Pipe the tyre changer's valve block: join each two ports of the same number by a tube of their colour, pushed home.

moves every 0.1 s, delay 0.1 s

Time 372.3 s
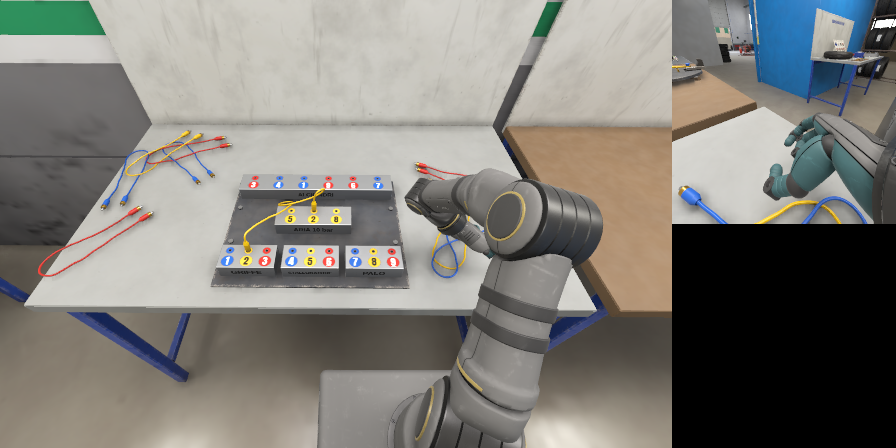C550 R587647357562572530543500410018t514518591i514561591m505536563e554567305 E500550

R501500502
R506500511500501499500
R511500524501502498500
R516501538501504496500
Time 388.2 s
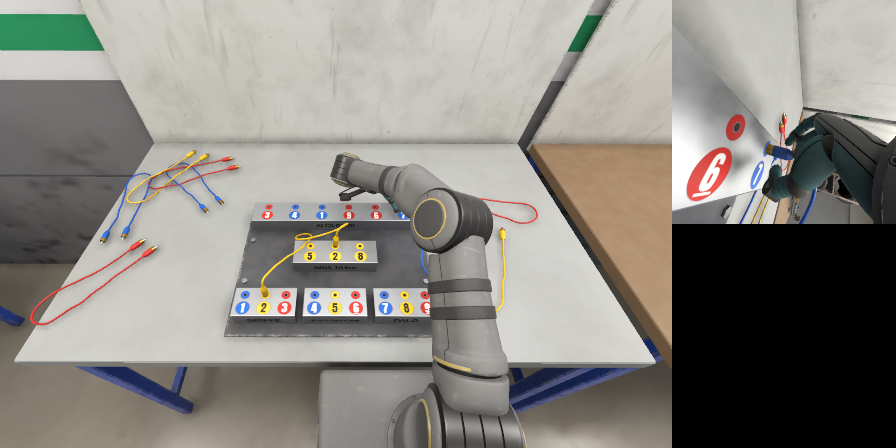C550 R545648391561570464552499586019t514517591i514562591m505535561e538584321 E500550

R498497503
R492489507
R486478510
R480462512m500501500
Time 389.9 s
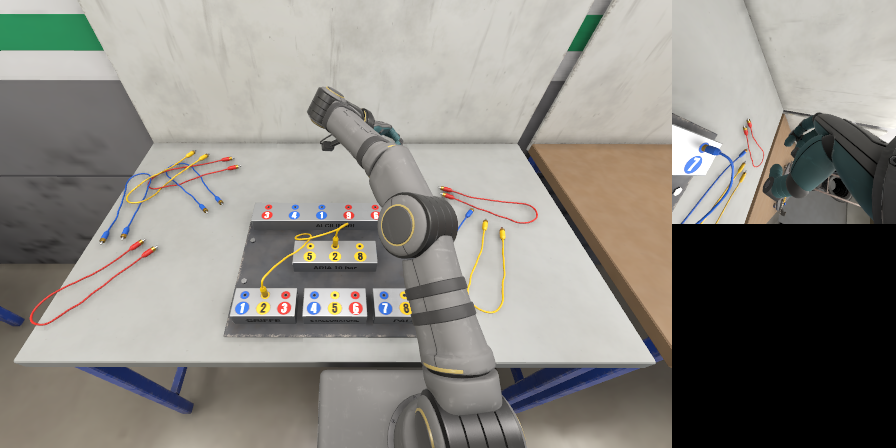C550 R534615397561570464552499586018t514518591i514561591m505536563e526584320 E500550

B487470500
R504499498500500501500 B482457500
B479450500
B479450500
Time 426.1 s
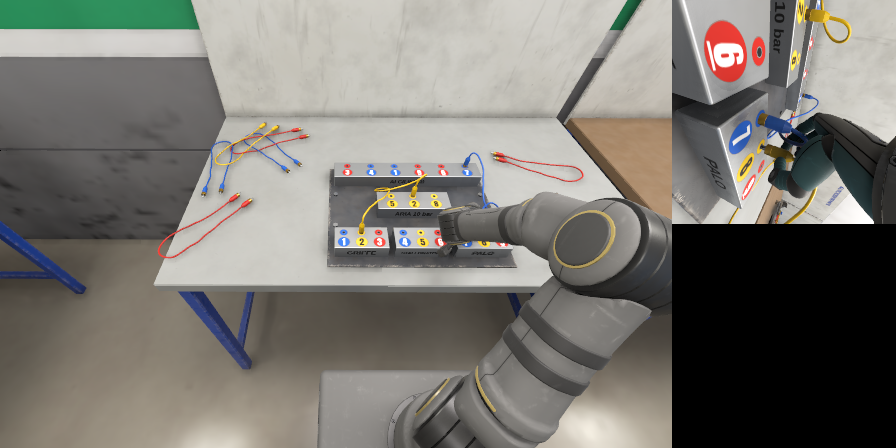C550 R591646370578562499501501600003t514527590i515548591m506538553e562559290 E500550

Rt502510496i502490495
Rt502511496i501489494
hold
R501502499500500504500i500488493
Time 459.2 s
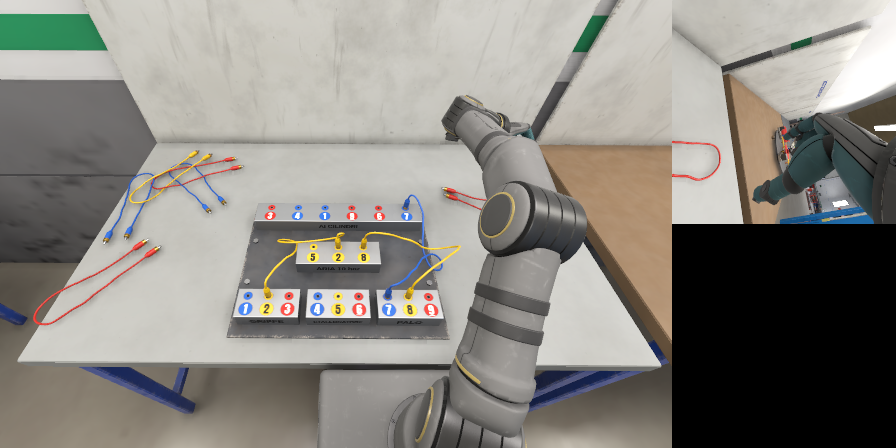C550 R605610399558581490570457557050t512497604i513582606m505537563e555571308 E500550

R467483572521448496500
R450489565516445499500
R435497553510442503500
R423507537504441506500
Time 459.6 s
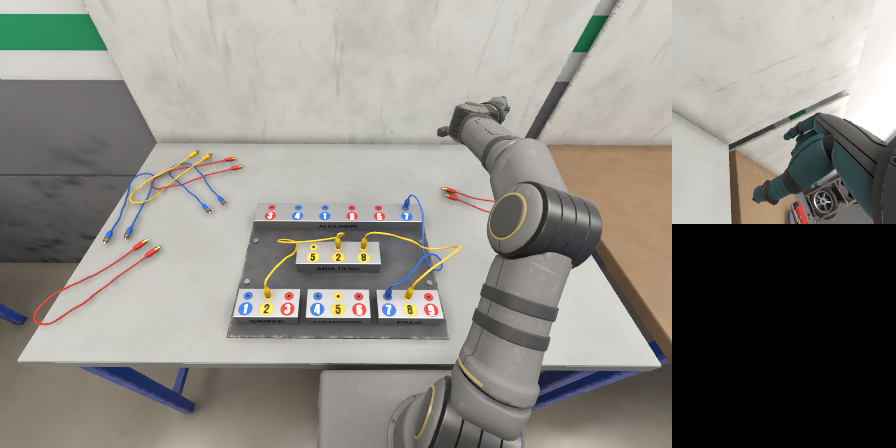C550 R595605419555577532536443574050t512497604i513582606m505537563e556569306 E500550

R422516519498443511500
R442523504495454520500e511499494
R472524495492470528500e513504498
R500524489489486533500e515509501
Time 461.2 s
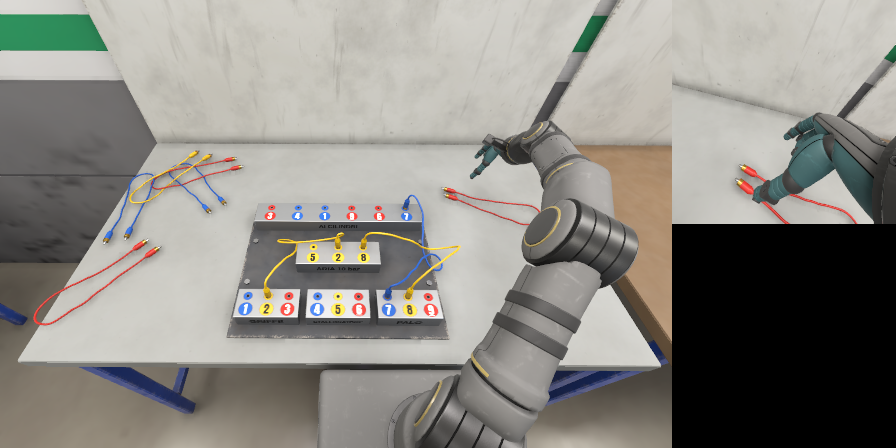C550 R591630409464591518542499591050t512497604i513582606m505537563e569575305 E500550

hold
hold
hold
R503512499501500502500
R506525497502500505500
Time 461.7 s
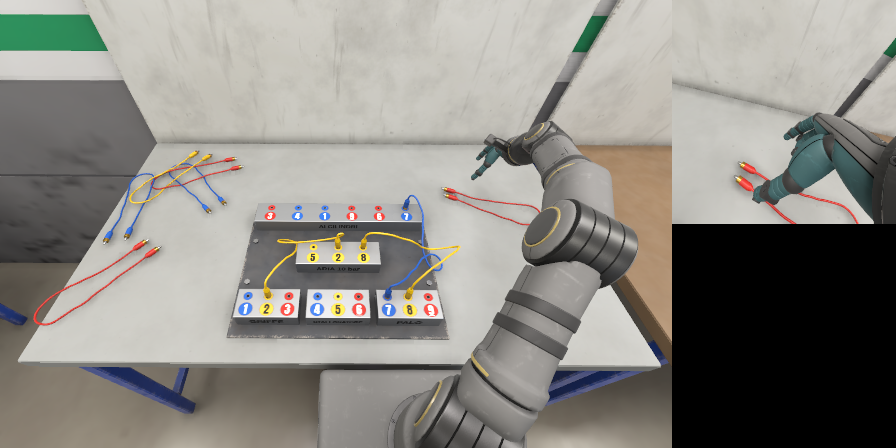C550 R591631409464591518543500590050t512497604i513582606m505537563e569575305 E500550

R508534496504500511500
R508534496507500516500
R508531496509500520500
R507529496511500522500
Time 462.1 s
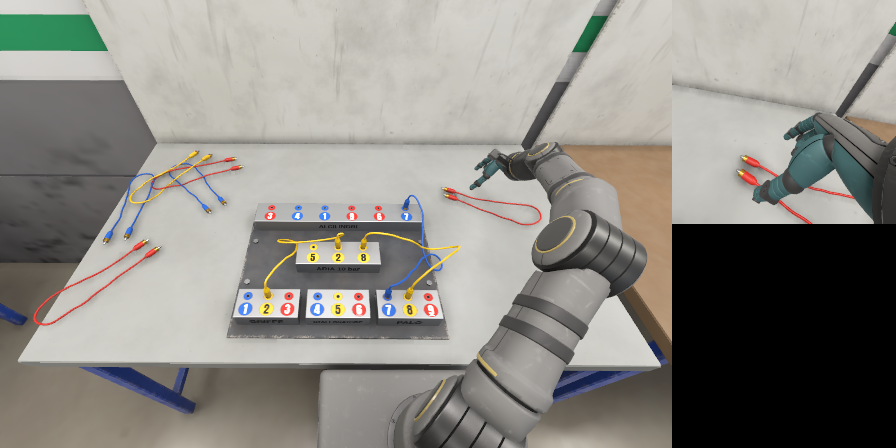C550 R593640408454586521543500590050t512497604i513582606m505537563e574579304 E500550

R506531497511501522500
R503533499510501520500
R499533501507501515500
R495530503
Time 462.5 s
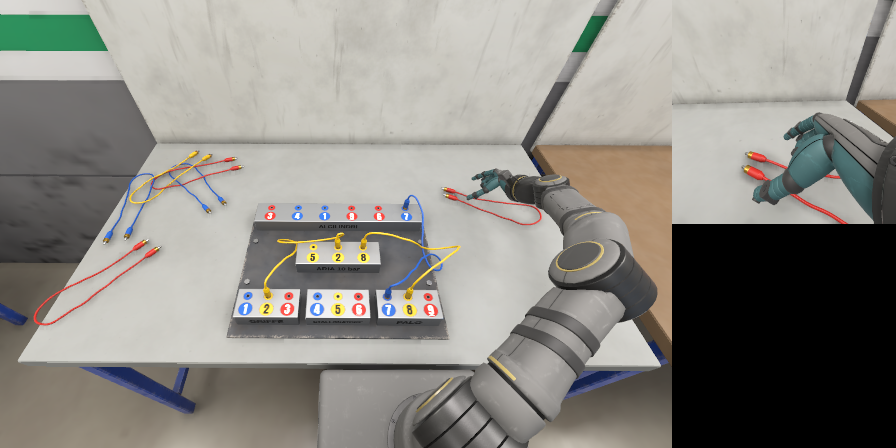C550 R594650407436571530543500590050t512497604i513582606m505537563e584590301 E500550

R494521503
hold
hold
hold
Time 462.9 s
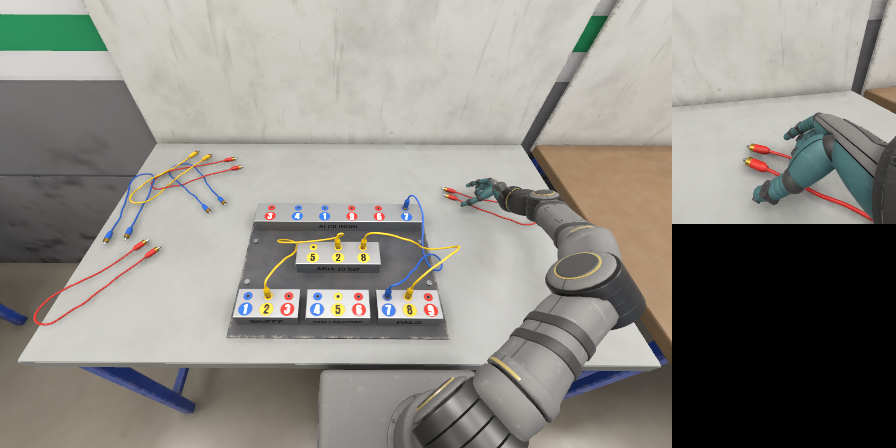C550 R592656408433566532544500590050t512497604i513582606m505537563e587597301 E500550

hold
Rt501501499i500499498
Rt501506495i500493491
Rt501511488i500489486
Rt500512487i500489487
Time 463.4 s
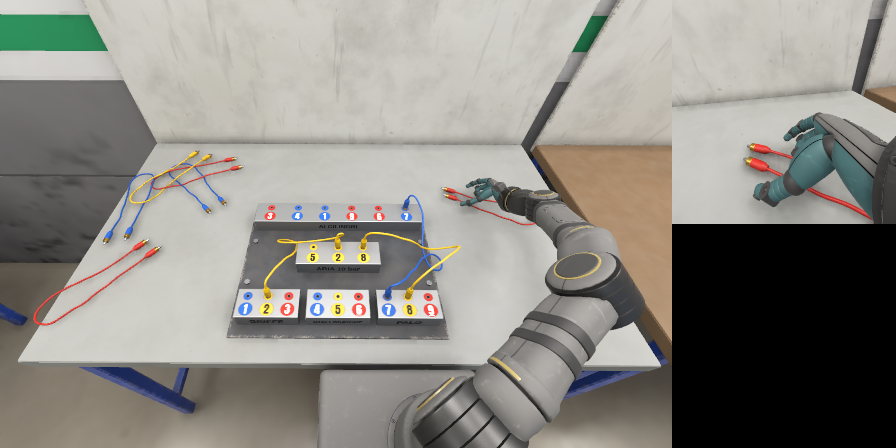C550 R592656408433567532544500590043t513500602i513576602m505537563e587597301 E500550

Rt499510490i500490493
Rt500510495i501491498
Rt500506499i500495500
Rt501505500i501496500
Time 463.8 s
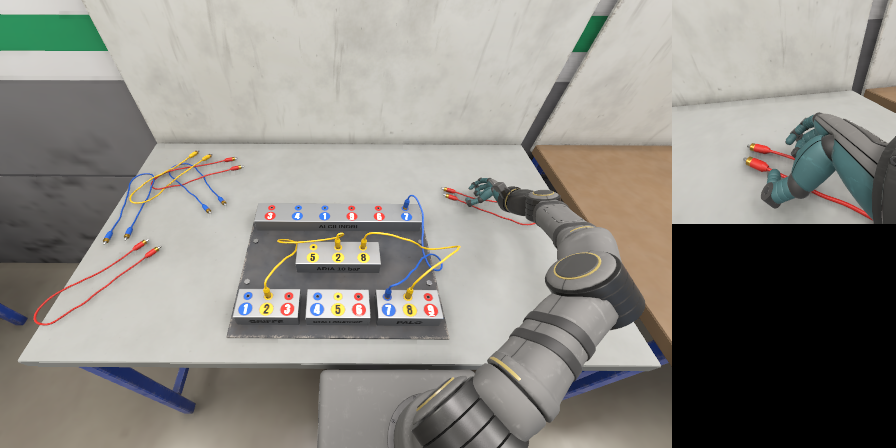C550 R592656408433567532544500590022t513515591i514563592m505537563e587597301 E500550

Ri500498500
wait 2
Rt499499499i500498499
R498501500t500503498i501495498m500500498
R492504504500501500500t500500499i500499499m501500500
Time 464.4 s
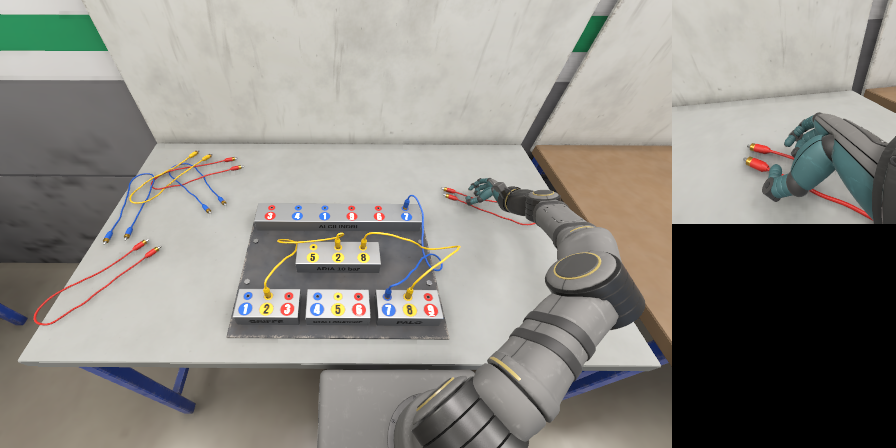C550 R592656408433567532544500590019t514517591i514560591m505537563e587597301 E500550

R484509508500503499500t500501500i500501500
R479514511500504499500i499503501m500500501
R478518511500505499500
R484519508i500501501
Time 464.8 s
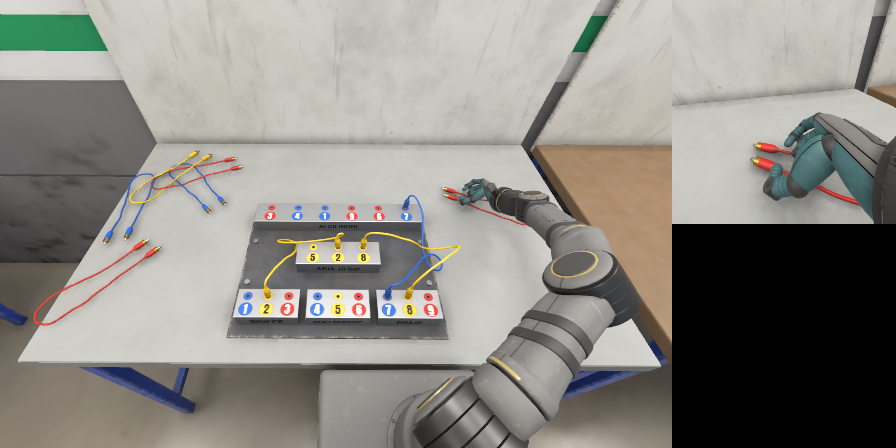C550 R587660411434567534546500589018t514518590i514560591m505537562e586598303 E500550

R490518505
R495513502
hold
hold
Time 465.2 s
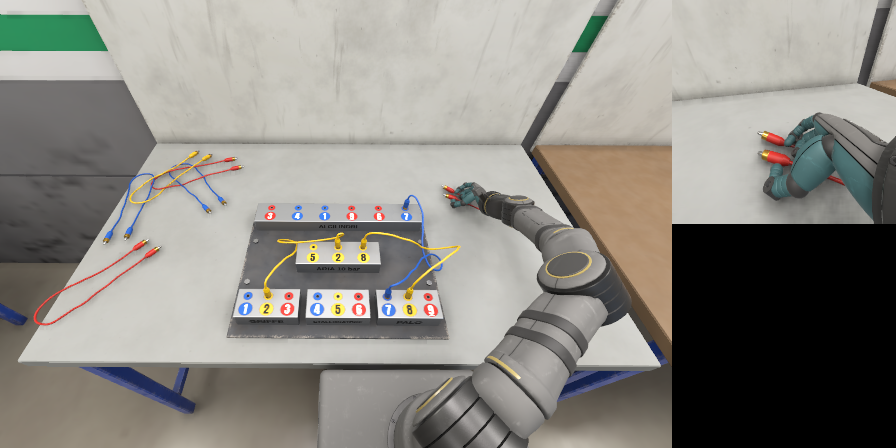C550 R585663412435567536548500588018t514518590i515560591m505537562e586600304 E500550

Rt500503500i499498501
Rt501505500i500496501
hold
Ri499501501
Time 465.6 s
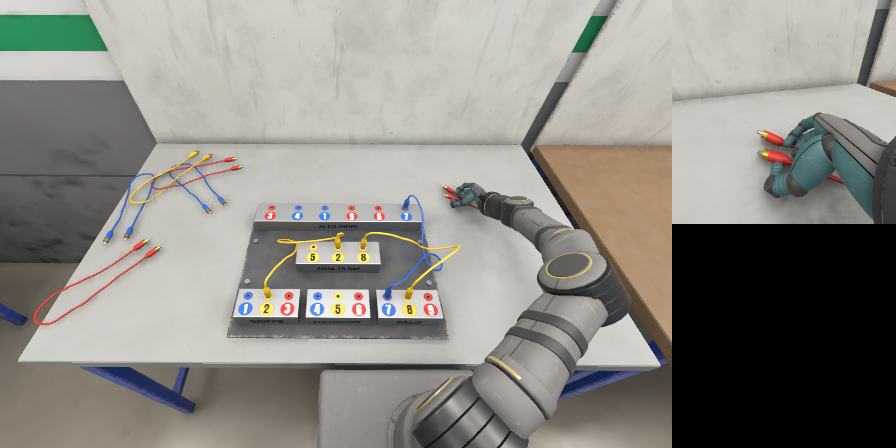C550 R585664412435567536548499588014t514521590i515558591m505537562e586600304 E500550

Rt500502500
hold
Rt500502500
Rt500502500
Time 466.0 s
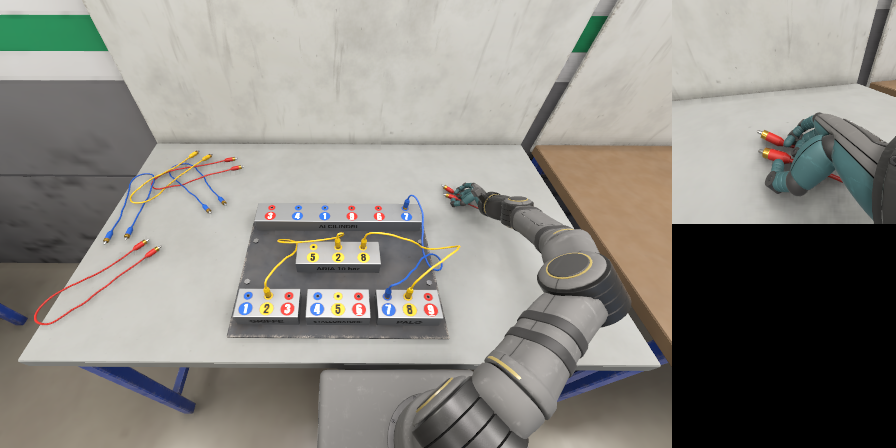C550 R585664412435567536548499588011t514524590i515559591m505537562e586600304 E500550

Rt500503500
hold
hold
hold
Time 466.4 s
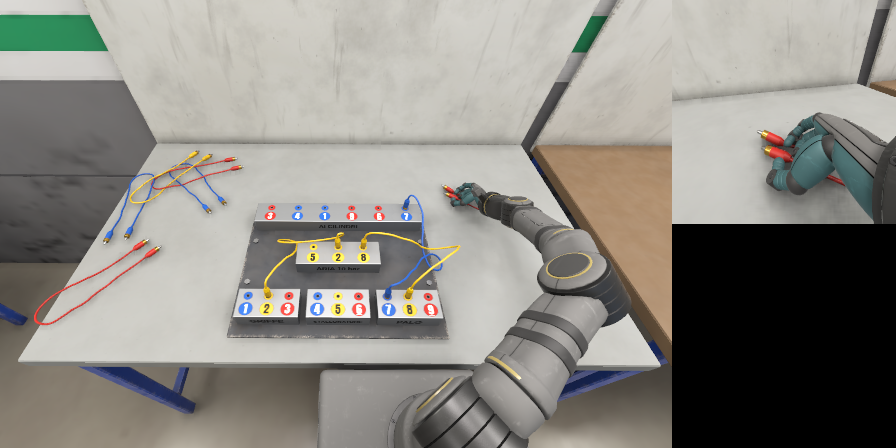C550 R585664412435567536548499588009t515526591i515559591m505537562e586600304 E500550

Rt500501500
Rt500497500i499500501
Rt500500499i500497500m500500499
Rt500504497i500493498m500500497
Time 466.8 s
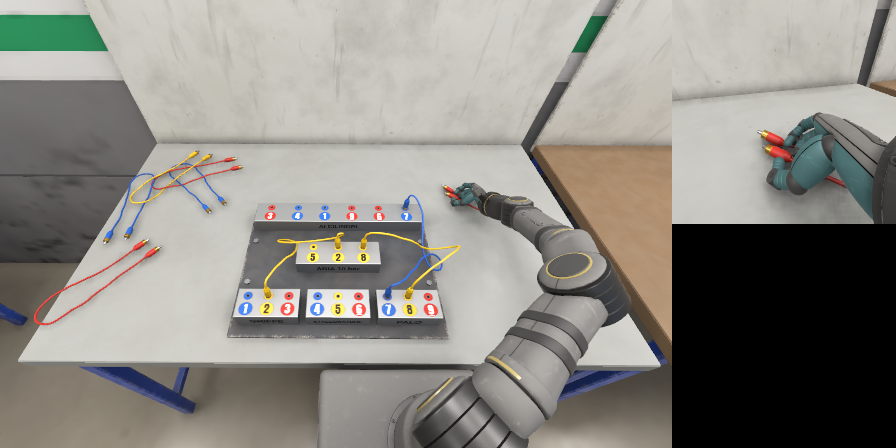C550 R585664412435567536548499588010t515526590i515558591m505537562e586600304 E500550

Rt501510495i501489496
Rm500500497
Rt501508497i501492498m500500497
hold
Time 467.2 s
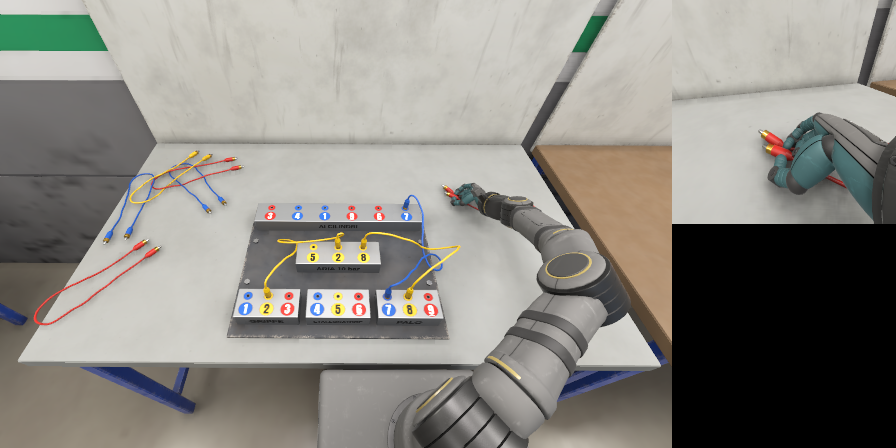C550 R585664412435567536548499588002t515530588i515553589m505537559e586600304 E500550

R500501500t501507497m500500497
R500495500t501508497i501492498
R499487500i501492497m500500498
R499474500t501509496i501491497m500500498
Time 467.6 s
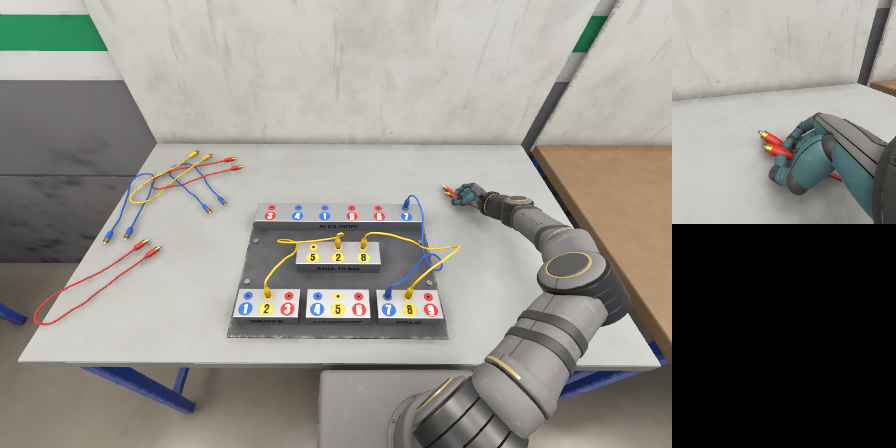C550 R585663412435567536548500588002t515531589i515552590m505537556e586600304 E500550

R500463500
R501458500t501510495i502490496m501500498
R500461500
R500472500
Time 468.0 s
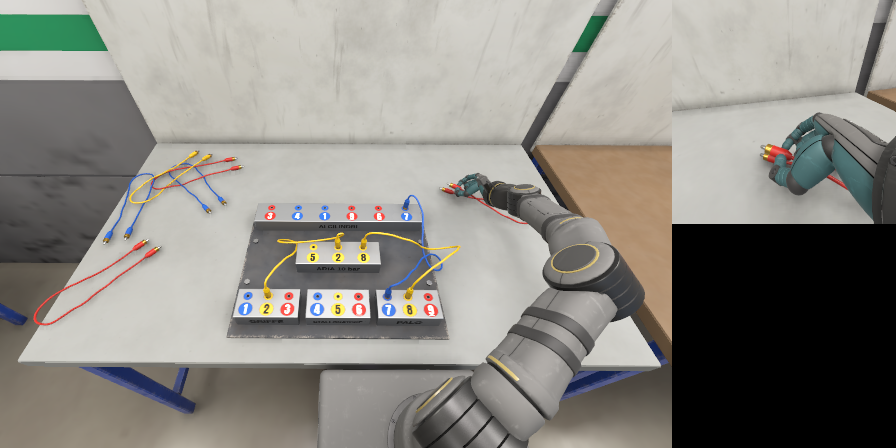C550 R585653412435567536548500588001t515531590i515552591m505537554e584594303 E500550

R500483500
hold
hold
hold
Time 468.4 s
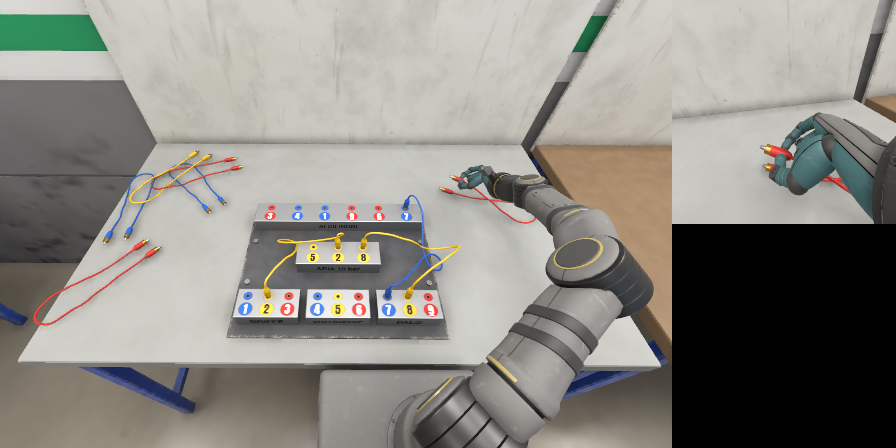C550 R585647412435567536548500588001t515531590i516552591m506537553e583589302 E500550

R500500500
R500502500
R500512500
R500523500500501500500
R500533500
R500538501
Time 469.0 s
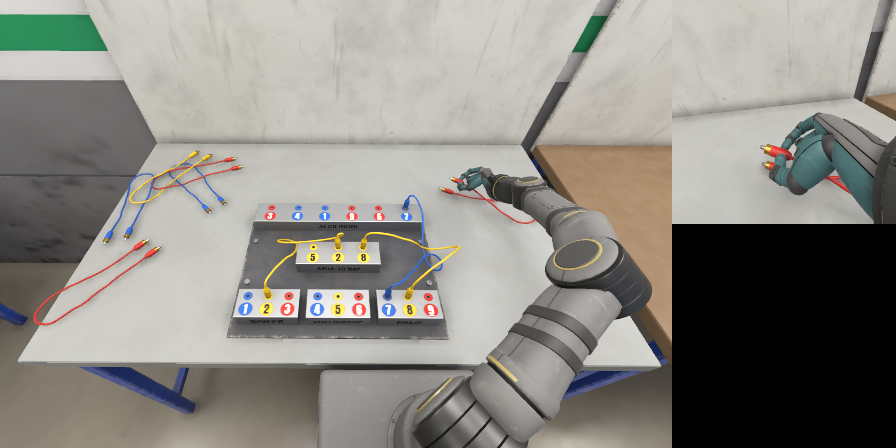C550 R585650412435567536548500588001t515531590i516552591m506537553e583591302 E500550

R500537501500501500500
R500532500t501508496i501492496m500501499
R500522500t500503499i500497499m500501500
Rt500499500i500501500m500499500
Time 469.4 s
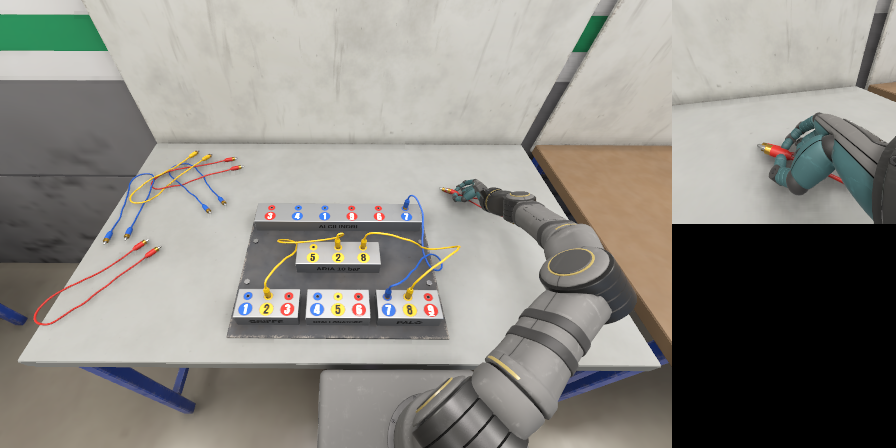C550 R585661412435567536549500587001t515531590i515552591m506537553e585598303 E500550

Rt500498500m500499501
Rt500498500i500503500
Rt500497500i500503500
Rt499493500i499507500m500500501
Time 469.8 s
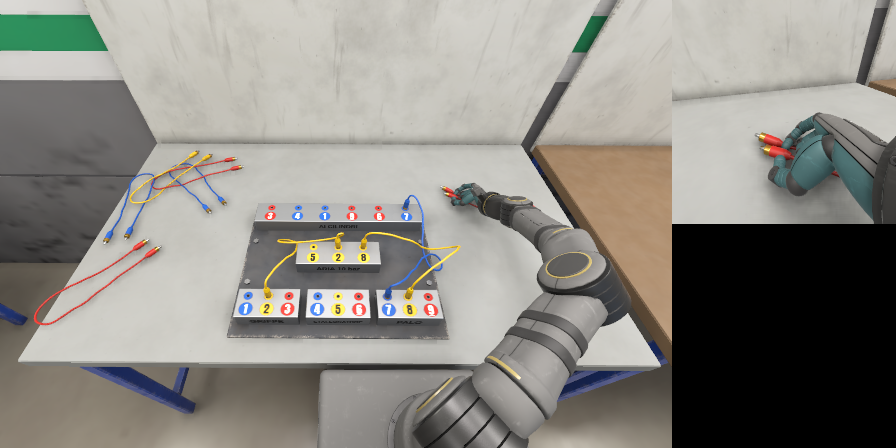C550 R585664413436567537549500587003t515529590i516552591m506537553e586600304 E500550

Rt499489500i498510500m500500505
Rt499491501i498510501m499500507
Ri498508501m499501510
R501500500m499501509
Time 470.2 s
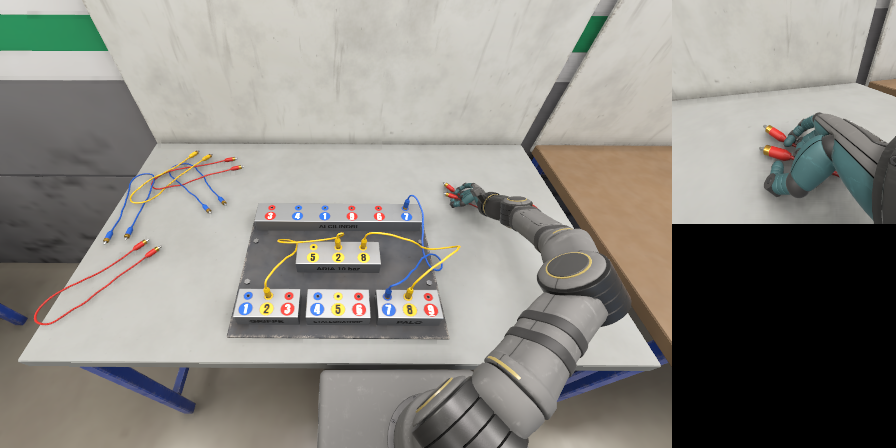C550 R585664413436567537549499587016t514520590i514561591m506536557e586600304 E500550

R508493496i498502500m500502508
R516485491
R522479488i499499500
R522477488i500497500m500500499
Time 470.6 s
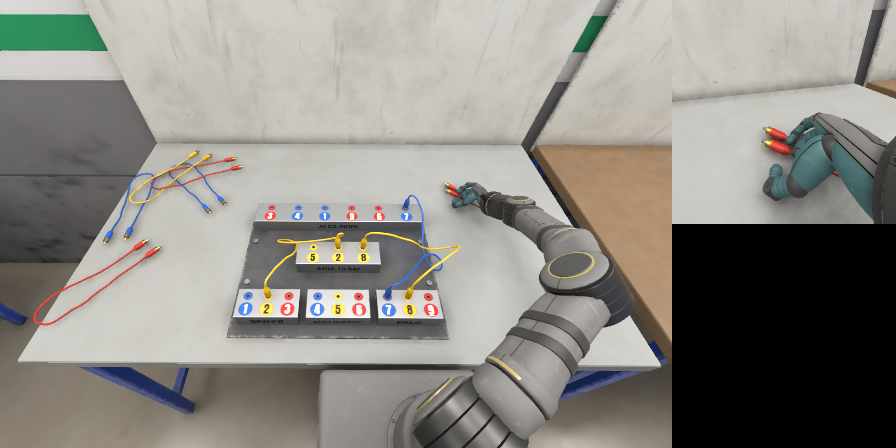C550 R587662411436567537549500587021t514518591i513565592m505537566e586599303 E500550

R515483491i500496500m500499496
hold
Ri500498500m500499497
hold
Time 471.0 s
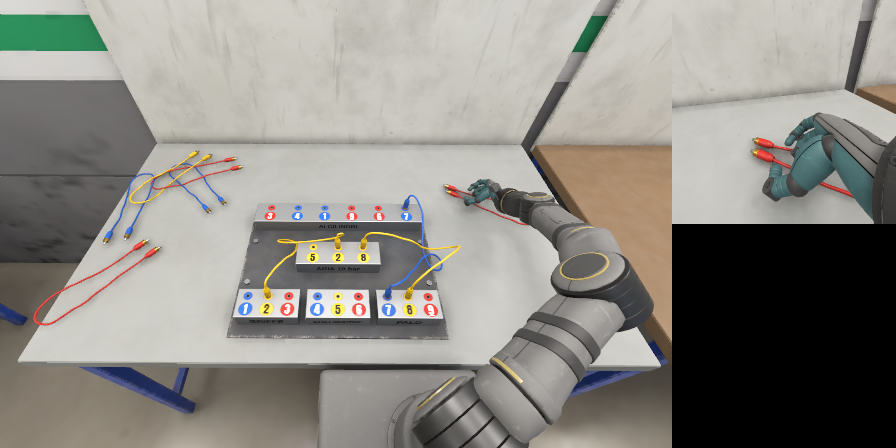C550 R592657408436567537549500587019t514518591i514562592m505537564e587595300 E500550

hold
hold
R495504508500502500500
R490510515500504500500
R486516520500506500500
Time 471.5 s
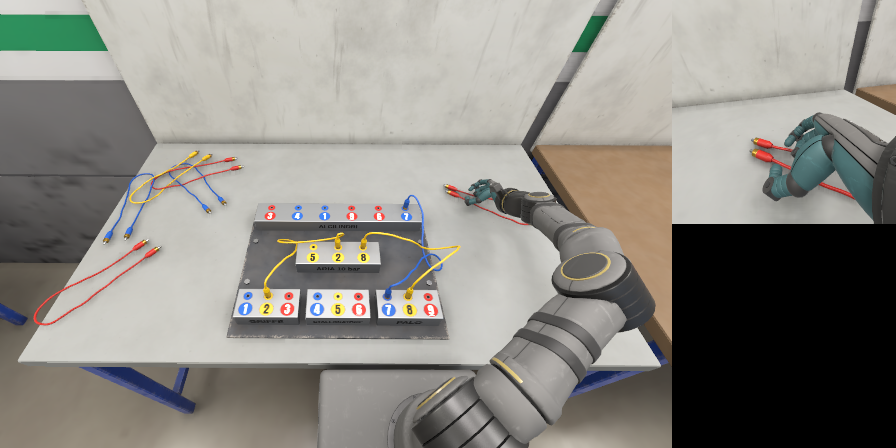C550 R592657408436567537550500587018t514518591i514561592m505537563e587595300 E500550

R485519521500507500500
R488519516
R492519510
hold
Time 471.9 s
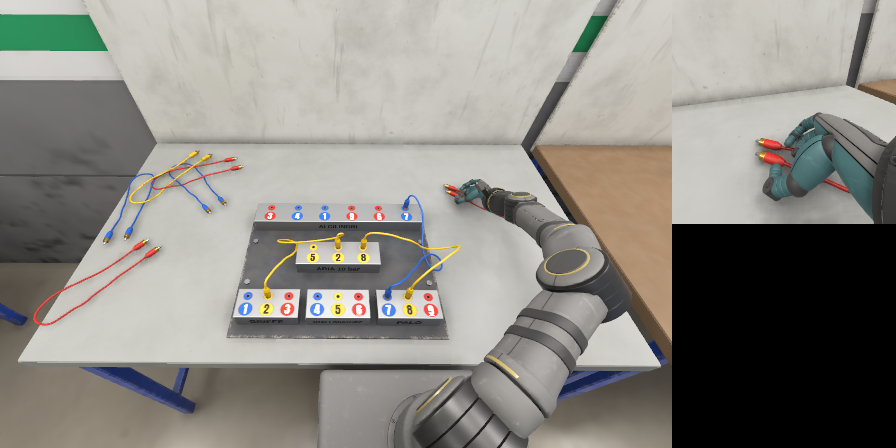C550 R588662414438567541555500584018t514518591i514561592m505537563e585599304 E500550

R499508501500501500500
hold
R499506500t500504500i500496501
hold
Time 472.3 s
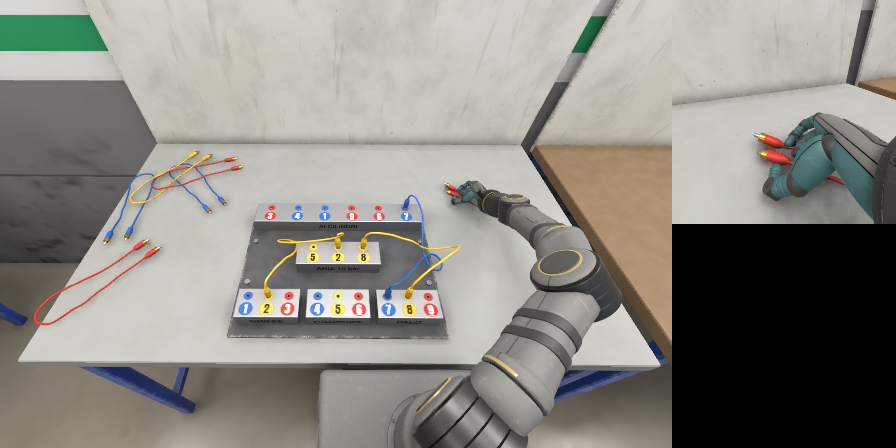C550 R588664416439567542556499583018t514518591i514559590m505536563e584601306 E500550

Ri500499502
Rt500503499i499503501
Rt501503500
hold
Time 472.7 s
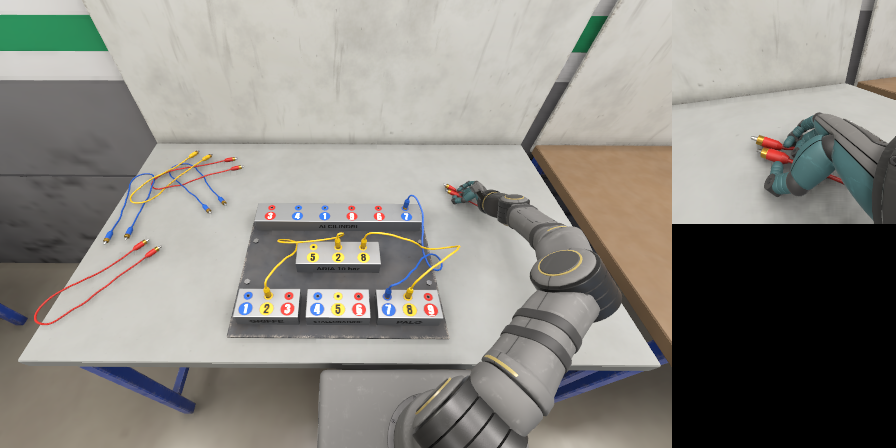C550 R588664416439567542556499583013t514522591i515557590m505536562e584601306 E500550

Rt501503500i499502502
Rt500503500
Rt500499500
Rt500501499i500498501m500500499
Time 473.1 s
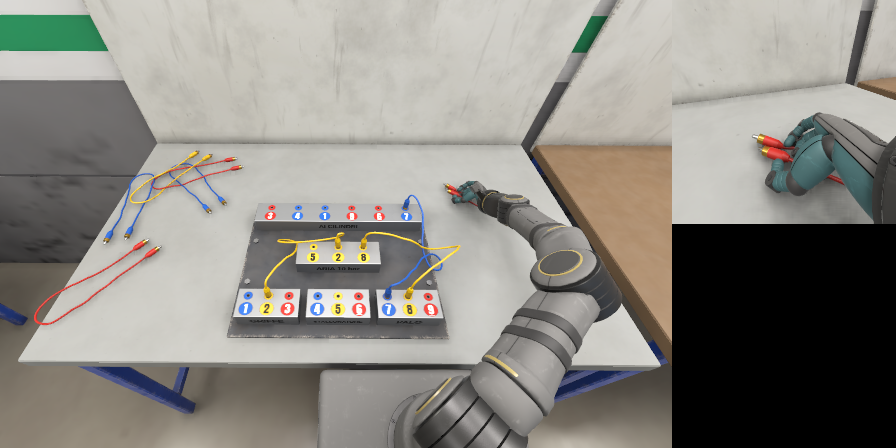C550 R588664416439567542556499583010t515524591i515558590m505537563e584601306 E500550

Rt500505497i500494499m500500497
R498505500t501510495i501491497
Rt501510496i501491498m500500497
Ri501492498m500500497
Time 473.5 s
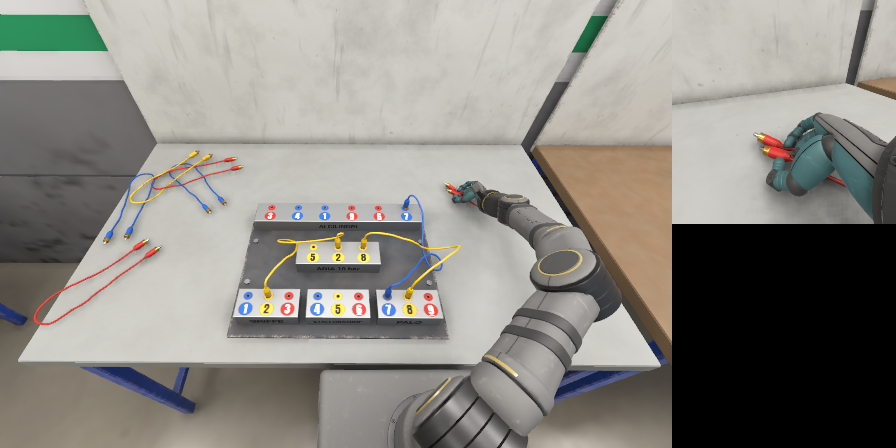C550 R588664416439567542556499583006t515527589i515554589m505537560e584601306 E500550

Ri501493499
Rt501508497m500500497
Ri501493499
Rt501508497
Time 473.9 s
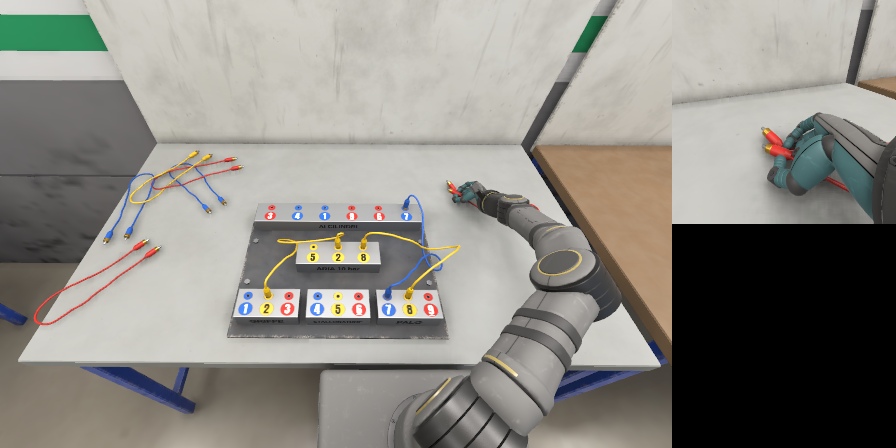C550 R588664416439567542556499583004t515529589i516553589m505538559e584601306 E500550

Rt501508497i501492499
Rt501509496m501500497
R498500499i501492498
R498492500t501510496
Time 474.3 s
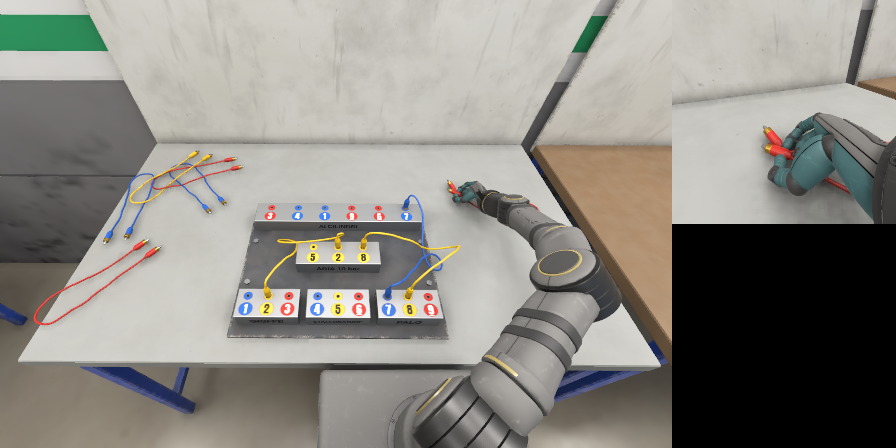C550 R588664416439567542556499583003t515529589i516551589m505538557e584601306 E500550

R498481500i501492497m500500498
R499467500i501491496m500500498
R500458499t501510496m500500498
R500456499
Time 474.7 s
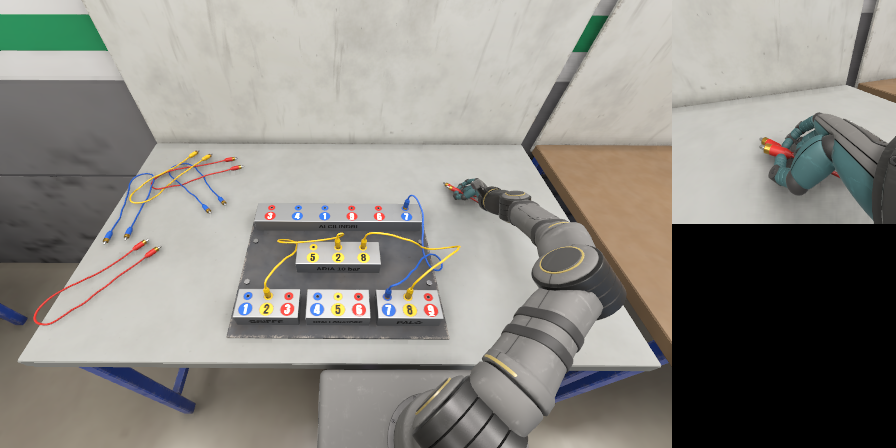C550 R587660416439567542556500583002t515531589i516552591m506538554e584598305 E500550

R500464500
R500477500
R500488500
hold
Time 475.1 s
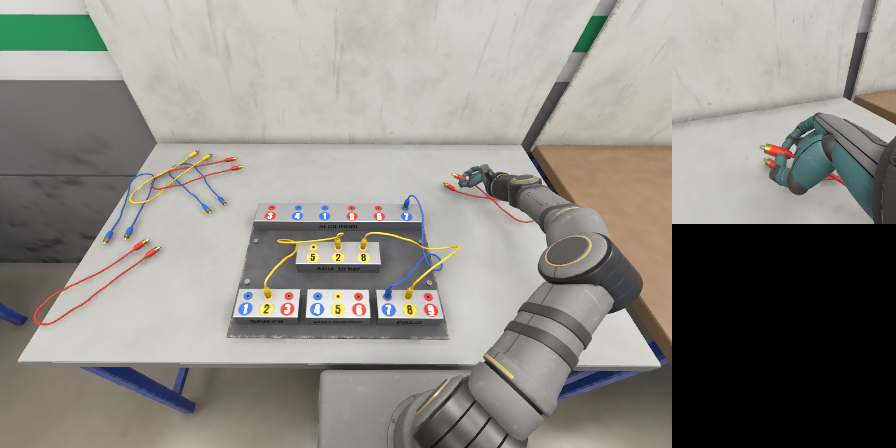C550 R587648416439567542556500583001t515531590i515552591m506538553e581590304 E500550

hold
hold
hold
R497485499499500498500
R492469497497499495500
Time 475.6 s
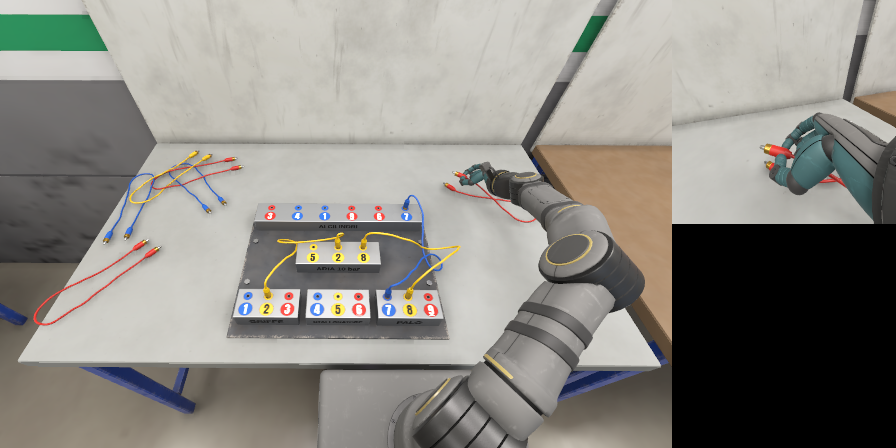C550 R587647416439567542556500583001t515531590i515552591m506538553e581589304 E500550

R482450494492499488500
R472439491487498481500
R464433488483498475500
R460433486480499471500
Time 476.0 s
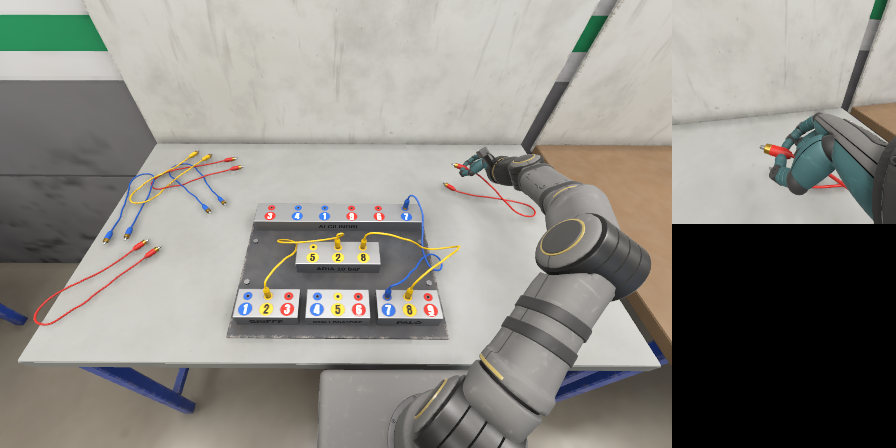C550 R583636414445575536555500584001t515531590i515552591m506538553e573578304 E500550

R457439484479499469500
R453447482479499467500
R449459480479499467500
R445469479479499466500
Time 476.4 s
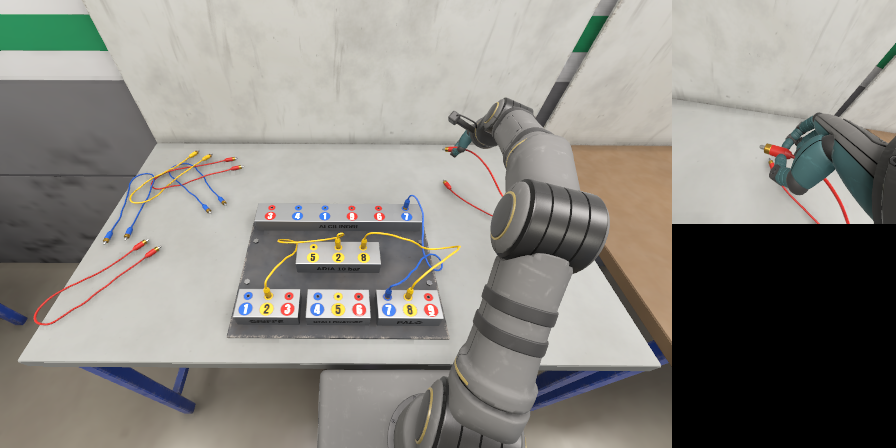C550 R569617408475596514553501585001t515531590i515552591m506538553e547562303 E500550

R442479478479499466500
R440488477479499466500
R438495476480499466500
R436504475480498466500
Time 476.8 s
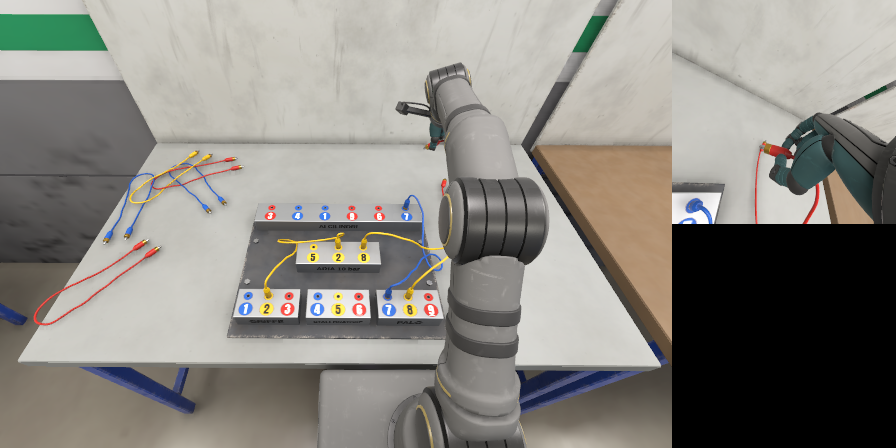C550 R555611402505600495552502585001t515531590i515552591m506538553e535561302 E500550

R435518476479498466500
R439532477480498467500
R452550482481499470500
R467563488485499475500
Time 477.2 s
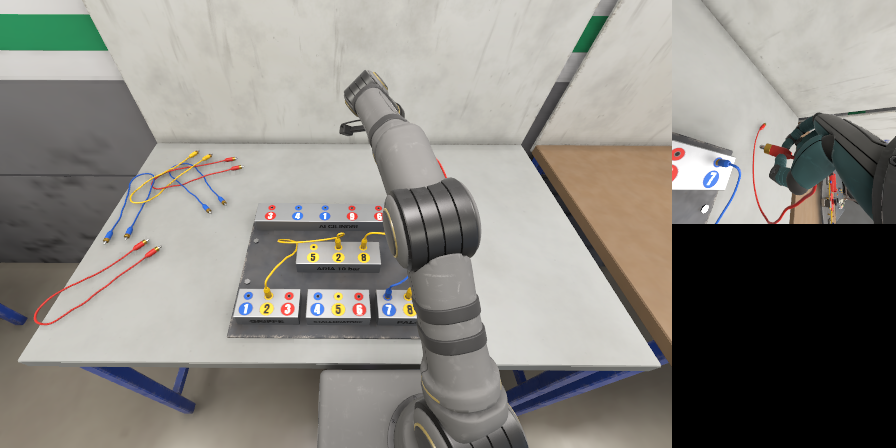C550 R537614394539589475552502586001t515531590i515552591m506538553e521566305 E500550

R482566493489499483500
R491562496
R497551497
R499540498500500499500
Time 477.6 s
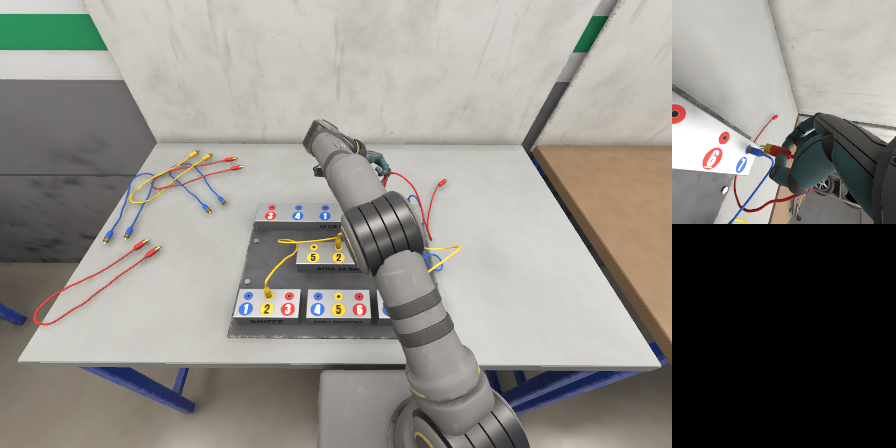C550 R529632390557574464551502586001t515531590i515552591m506538553e512577310 E500550

R500526499
hold
hold
hold
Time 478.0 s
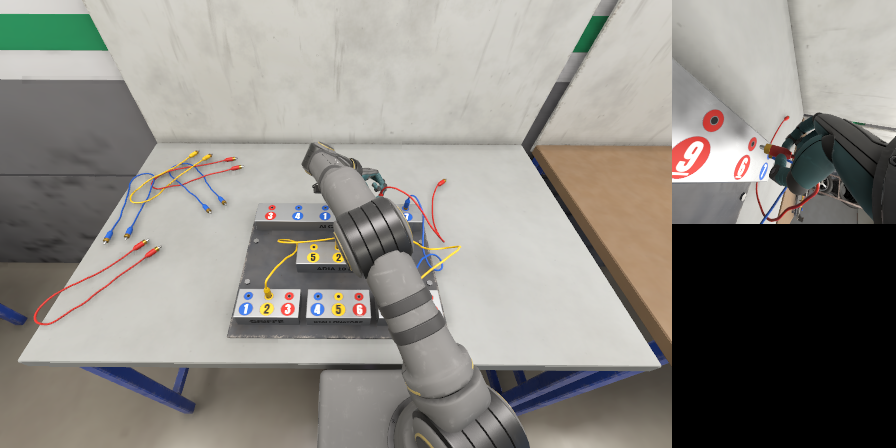C550 R528643390558573464551502586001t515531590i515552591m506538553e510581312 E500550

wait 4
R502499500
hold
hold
R501501500500500499500
